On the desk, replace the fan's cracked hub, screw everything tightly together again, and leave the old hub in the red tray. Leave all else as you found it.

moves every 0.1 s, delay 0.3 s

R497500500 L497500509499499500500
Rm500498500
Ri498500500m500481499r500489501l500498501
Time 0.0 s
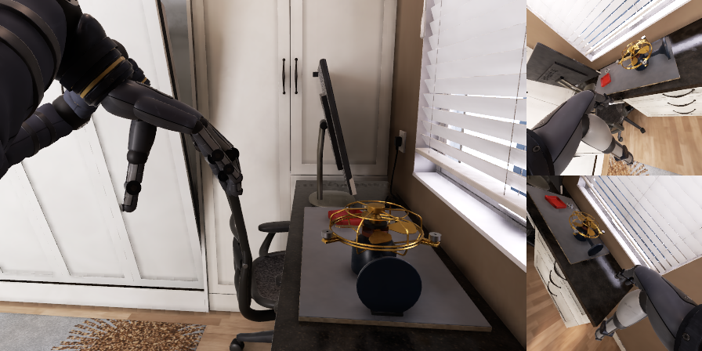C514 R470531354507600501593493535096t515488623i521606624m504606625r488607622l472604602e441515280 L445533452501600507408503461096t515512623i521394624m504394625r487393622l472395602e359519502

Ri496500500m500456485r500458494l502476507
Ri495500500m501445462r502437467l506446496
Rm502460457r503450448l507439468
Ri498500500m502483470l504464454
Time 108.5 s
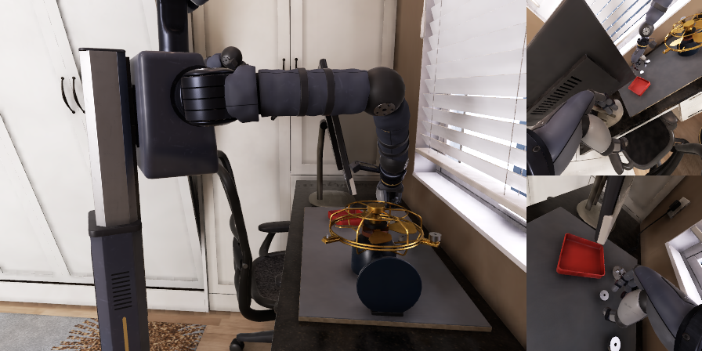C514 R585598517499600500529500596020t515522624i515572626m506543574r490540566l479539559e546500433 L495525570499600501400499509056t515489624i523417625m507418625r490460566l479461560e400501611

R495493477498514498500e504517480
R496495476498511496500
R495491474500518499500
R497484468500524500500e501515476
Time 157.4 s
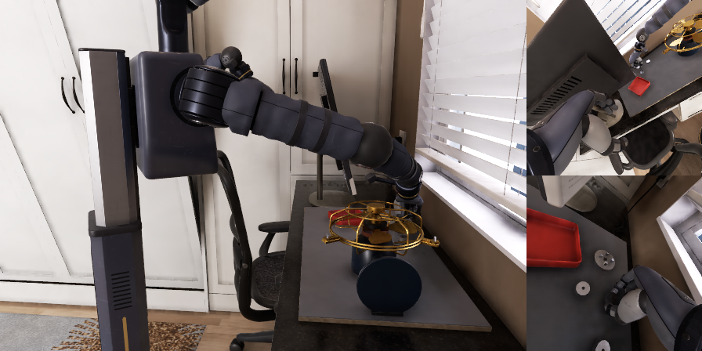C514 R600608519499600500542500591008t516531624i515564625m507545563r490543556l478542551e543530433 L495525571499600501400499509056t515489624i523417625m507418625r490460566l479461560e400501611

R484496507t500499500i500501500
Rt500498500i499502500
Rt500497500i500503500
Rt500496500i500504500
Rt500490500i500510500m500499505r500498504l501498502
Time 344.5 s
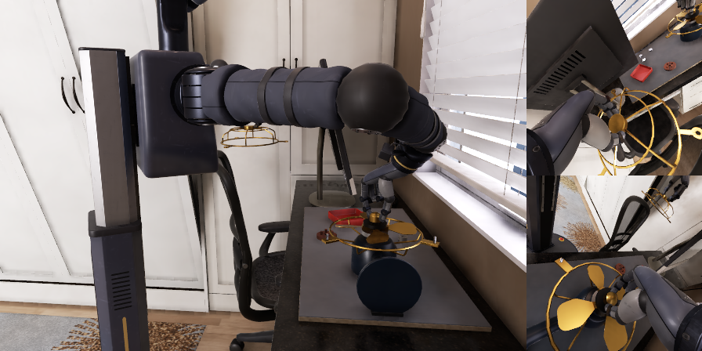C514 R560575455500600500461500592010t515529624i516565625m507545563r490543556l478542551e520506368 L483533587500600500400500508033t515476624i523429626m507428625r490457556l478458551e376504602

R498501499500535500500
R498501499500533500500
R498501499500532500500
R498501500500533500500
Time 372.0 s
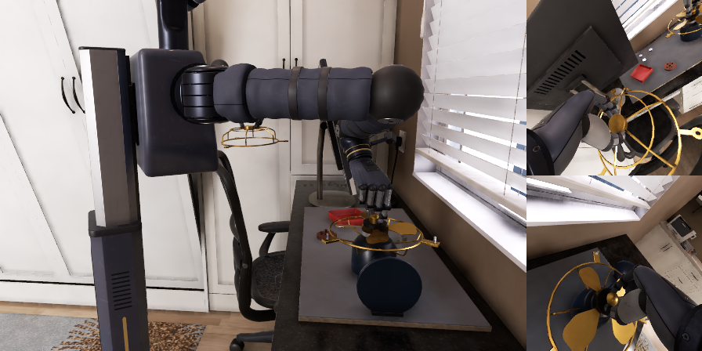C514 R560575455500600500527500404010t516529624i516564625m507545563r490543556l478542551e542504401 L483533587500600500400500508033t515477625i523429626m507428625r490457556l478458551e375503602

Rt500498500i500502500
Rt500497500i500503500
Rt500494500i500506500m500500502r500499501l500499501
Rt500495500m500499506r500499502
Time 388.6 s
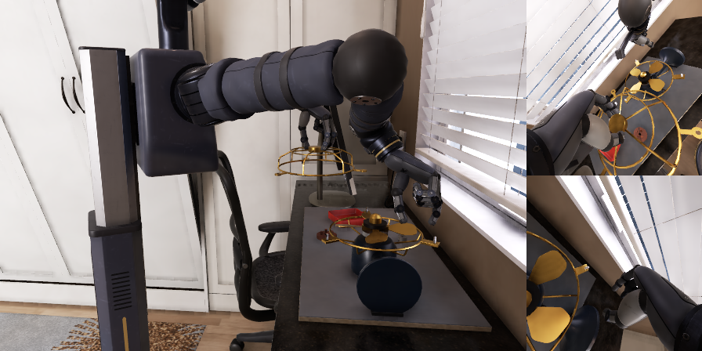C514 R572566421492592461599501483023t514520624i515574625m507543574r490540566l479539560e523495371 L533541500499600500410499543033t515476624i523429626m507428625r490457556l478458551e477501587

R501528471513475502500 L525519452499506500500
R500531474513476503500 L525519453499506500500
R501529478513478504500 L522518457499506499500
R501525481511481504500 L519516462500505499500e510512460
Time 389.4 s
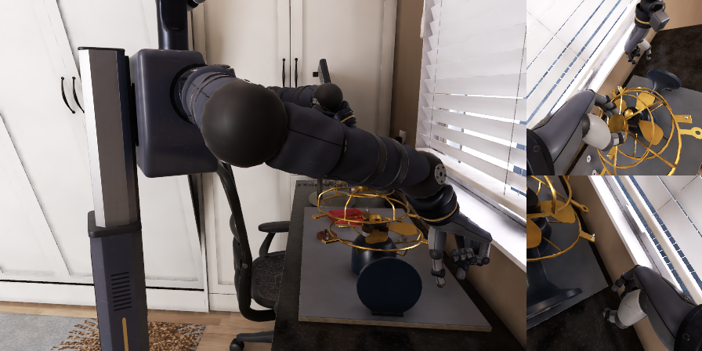C514 R577585397502600494588501548023t514520624i515574625m507543574r490540566l479539560e483511348 L555558460499600501418499558033t515477624i523429626m507428625r490457556l478458551e497510549

R498501504500498501500
R497499507 L498500507
hold
hold
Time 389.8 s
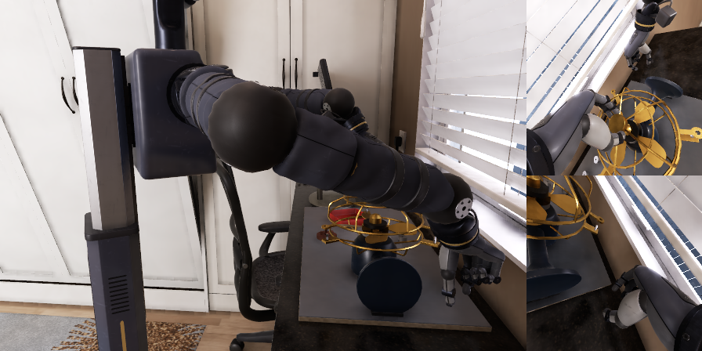C514 R579589392500600501582499557023t514520624i515574625m507543574r490540566l479539560e487510349 L559560452500600501420499560033t515477624i523429626m507428625r490457556l478458551e498512542

hold
hold
hold
hold
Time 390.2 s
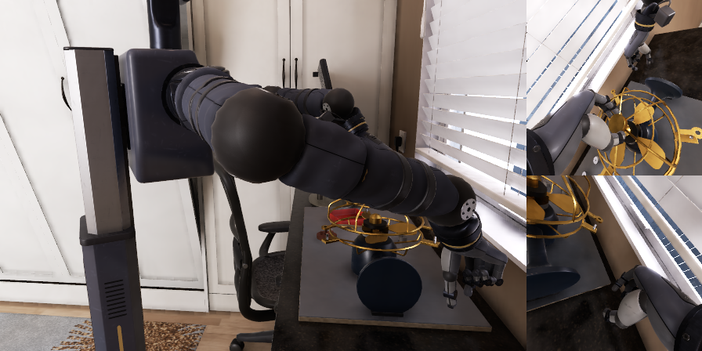C514 R578589393500600503582498557023t514520624i515574625m507543574r490540566l479539560e489509350 L558560452500600501420499560033t515477624i523429626m507428625r490457556l478458551e497513547

hold
L492503500499503500500
L492506499499504500500
R497502499 L492507498499504501500
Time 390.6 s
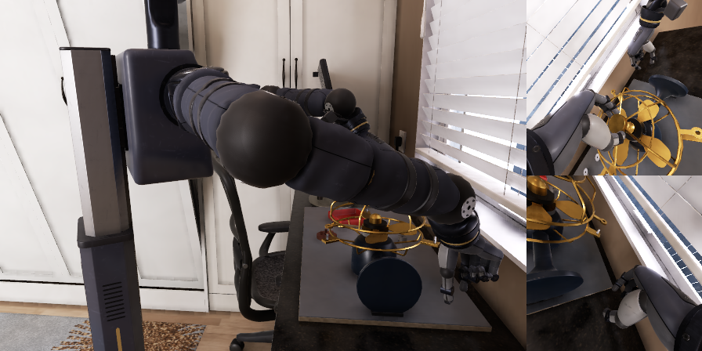C514 R578589395500600503580498560023t514520624i515574625m507543574r490540566l479539560e490509350 L560560455499600501418499558033t515477624i523429626m507428625r490457556l478458551e497513550

L492506497
L491505496500504500500
hold
R498502498497503500500 L490502495
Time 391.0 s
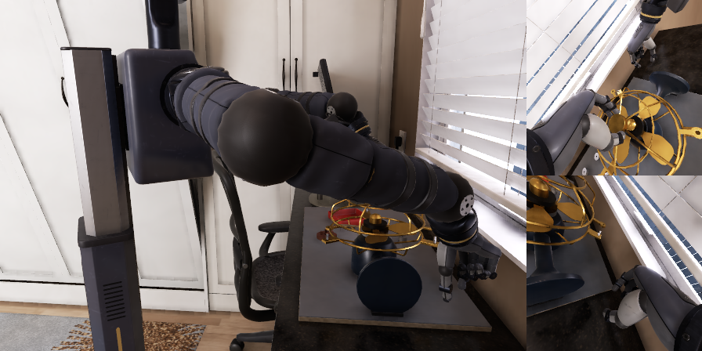C514 R578588396500600503580498560023t514520624i515574625m507543574r490540566l479539560e490509350 L561563457498600500419499559033t515477624i523429626m507428625r490457556l478458551e496515550

hold
L490501495
R496501499 L491501495
L492501496
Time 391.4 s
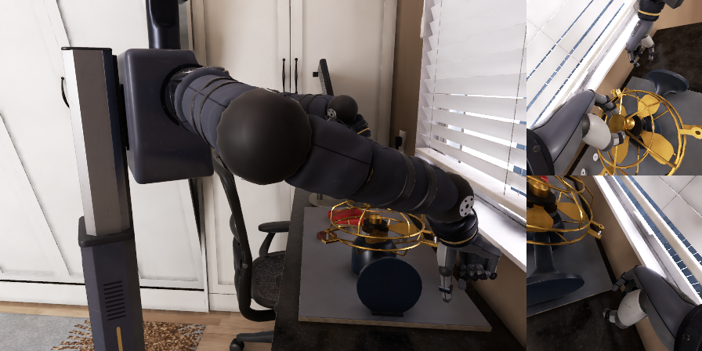C514 R578588395500600503580498560023t514520624i515574625m507543574r490540566l479539560e490509350 L561564457498600500420498560033t515477624i523429626m507428625r490457556l478458551e496516550

L493502497
L493503497
L493503498
R497502500 L492504498
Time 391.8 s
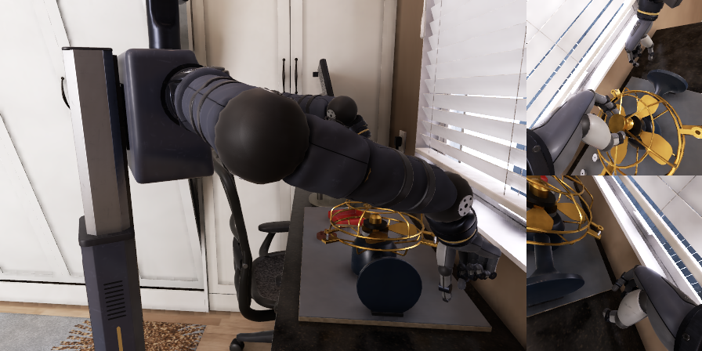C514 R578588395500600503580498559023t514520624i515574625m507543574r490540566l479539560e490509350 L561565457498600500420499560033t515477624i523429626m507428625r490457556l478458551e496516549

L492505498t501481495i501510498m498510497
L493505498t501480495
L494506498i501511498m499511497
R497501499497502501500 L494506498t501479494i501511497
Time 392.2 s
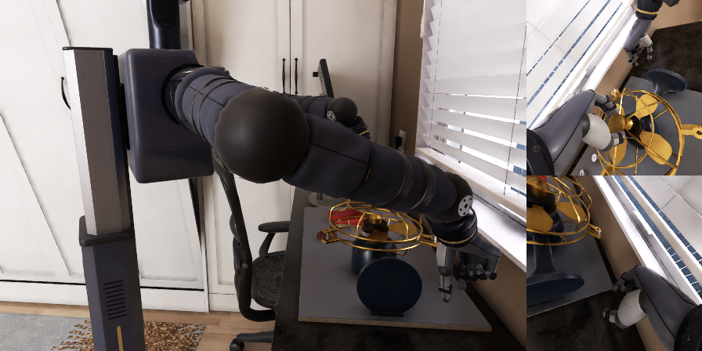C514 R578588395500600503581498559023t514520624i515574625m507543574r490540566l479539560e489509350 L560566456498600500420498560033t515476624i523428626m506428625r490457556l478458551e496517549

L494507498
R498502500 L494508498
Li501512497m498511496
Lt501475493i501513497m498512496
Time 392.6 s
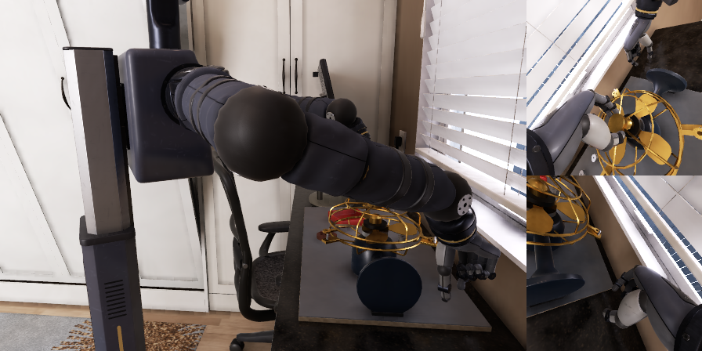C514 R578588395499600503581499559023t514520624i515574625m507543574r490540566l479539560e489509350 L560566456499600500420499560033t515476624i523428626m507428625r490457556l478458551e496517549

Lt502474492i501514497m498513496
R497502500 Lt502473492
L494504498
L494501498t501474492
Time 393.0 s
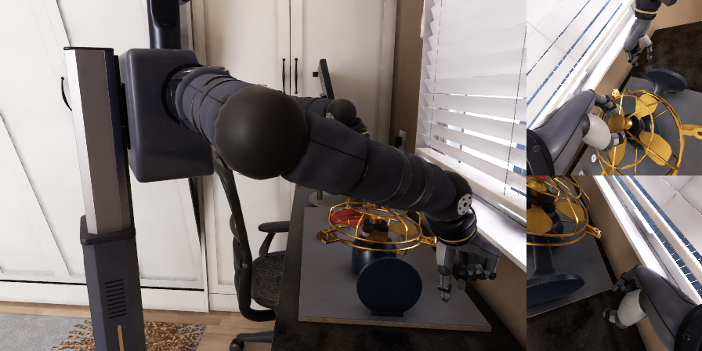C514 R578588395499600503581499558023t514520624i515574625m507543574r490540566l479539560e489509350 L561566456499600500420499560033t515476624i523429625m506429625r490457556l478458551e496517548

L494497498
L494493498t501476493i501513497
L495489498t501477493m499512496
L496488499t501478494i501512497
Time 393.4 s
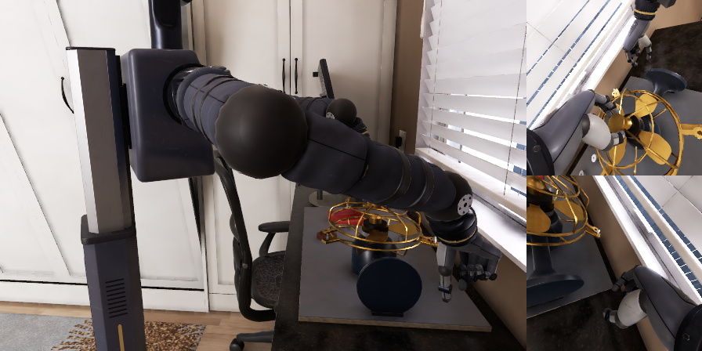C514 R578589395499600502582499558023t514520624i515574625m507543574r490540566l479539560e489509350 L560566456498600500420498560033t516476624i523428626m506428625r490457556l478458551e497517548

R495501501 L498490499t500479495i501511498m498511497
L499493500t501480495i501510498m498511497
L498496501t501482496i501509498m498510497
Lt502483496i501507498m498509497
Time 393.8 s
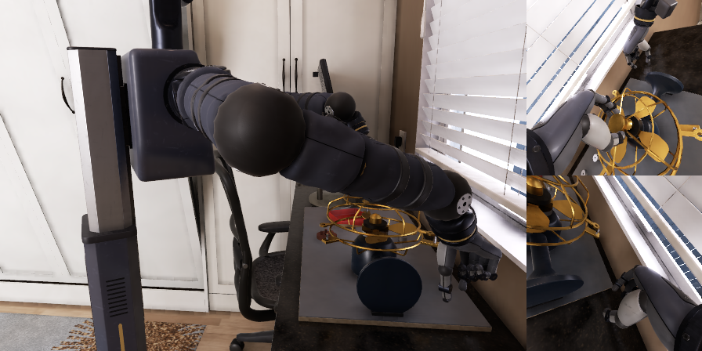C514 R578588395499600502582500557023t514520624i515574625m507543574r490540566l479539560e489510350 L559562456498600500421499561033t515476624i523429625m507428625r490457556l478458551e497515547

Lt502485496m498508497
Lt502486497i501506499
Lt502485497i501507499
Lt503481495i501508498m498509497
Lt503480495
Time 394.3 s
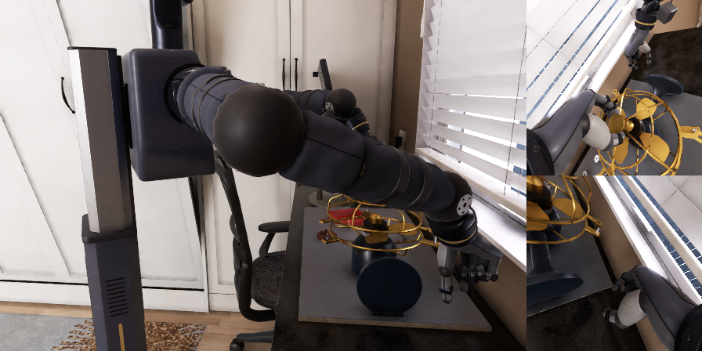C514 R578589395499600502582500557023t514520624i515574625m507543574r490540566l479539560e488510349 L559560456498600500421499561033t514477624i523429625m507429625r490457556l478458551e497514547

hold
Li500509498
Lt503479495m498510497
L498503501499499499500
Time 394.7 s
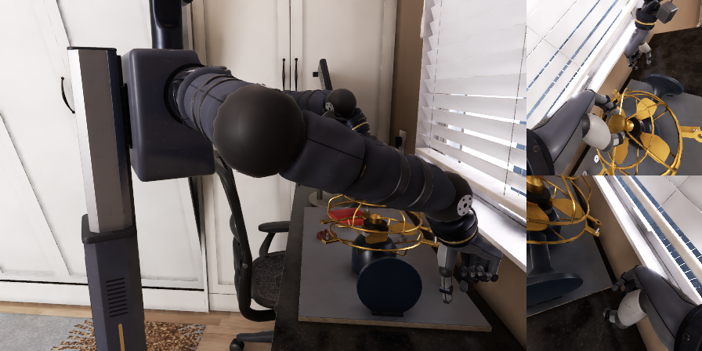C514 R578589395499600502582500557023t514520624i515574625m507543574r490540566l479539560e488510349 L559560456498600500421499561033t515477624i523429625m507429625r490457556l478458551e497514547

L499506500499498498500i501510498
L499508499499497498500
L498508499499497498500
L498506500499498498500t502481495i501509498e505499470
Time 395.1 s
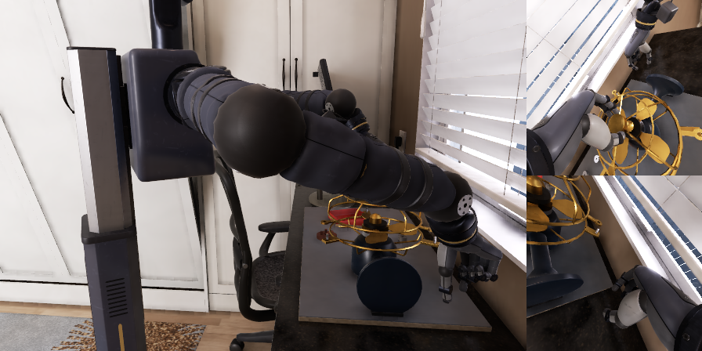C514 R578589395499600502582500557023t514520624i515574625m507543574r490540566l479539560e489509350 L560561455499600499420500560033t515477624i523429625m507429625r490457556l478458551e497515547

L499504502e505499470
L498502503t502482496m498509497
L496502503
L496502501
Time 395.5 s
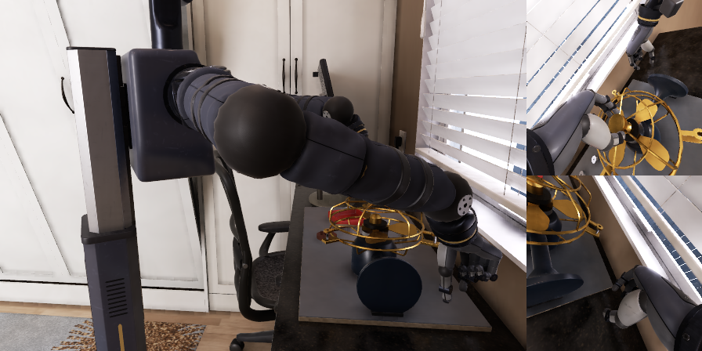C514 R578589395499600502582500557023t514520624i515574625m507543574r490540566l479539560e489510350 L560564454501600498418502558033t515477624i523429625m507429625r490457556l478458551e497515547

L497502500
L498502500
L500502501
L500503503
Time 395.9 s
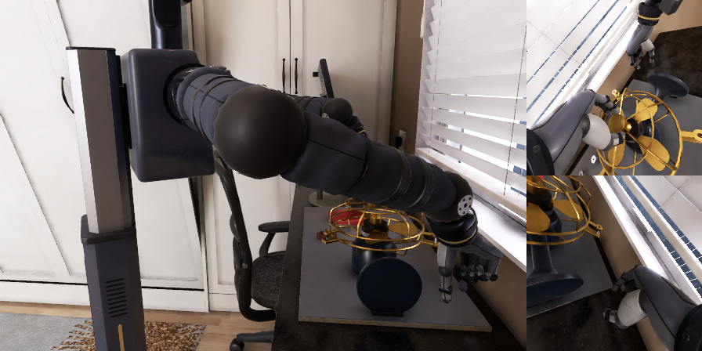C514 R578589395499600502582499557023t514520624i515574625m507543574r490540566l479539560e489509350 L560565454502600498418503558033t515477625i523429625m507429625r490457556l478458551e497516547

L498503504
L497503503
L496504501
L497504501
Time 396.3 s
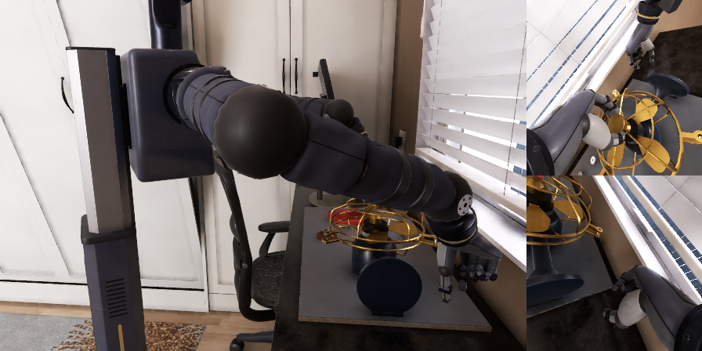C514 R578589395499600503582499557023t514520624i515574625m507543574r490540566l479539560e489509350 L560566454501600498418502558033t514477625i523429625m507429625r490457556l478458551e497517547

L498504501
L498504502
L497504502t504483496i501508499
hold
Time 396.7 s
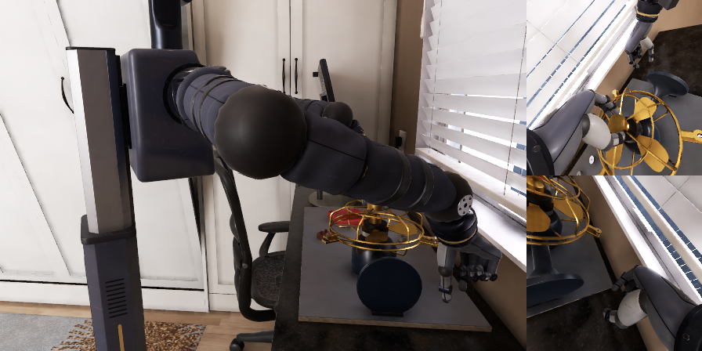C514 R578589395499600503582499557023t514520624i515574625m507543574r490540566l479539560e489509350 L560567454502600498418503558033t515477625i523429625m507429625r490457556l478458551e497517548

L498501502
Li501507498m498508497
Lt503484496
Rt501501500i500499500 L498501502t502488497i501505499m499506498
